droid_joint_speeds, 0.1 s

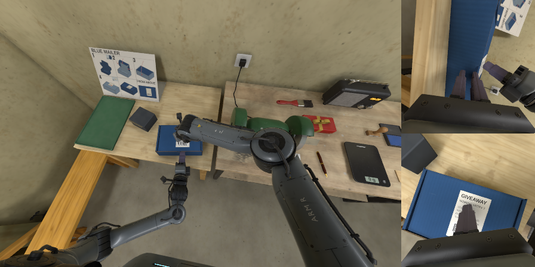R joints 79 -12 -116 62 -44 -15 -54, 530 168 101, 34 26 -90, 61 -79 1, 0. L joints -6 20 -61 98 68 -19 -75, 417 144 68, 93 16 -34, 33 6 94, 16. Torso joints 761. Base. Camera 220 10 832, 41 7 -91, 16 -99 0

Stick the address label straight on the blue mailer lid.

[0.01, 0.13, 0.03, 0.46, -0.06, -0.28, 0.21, 1.00, 0.00, 0.00, 0.00, 0.00, 0.00, 0.00, 0.00, 0.83, 0.000, 0.000, 0.000, 0.00]
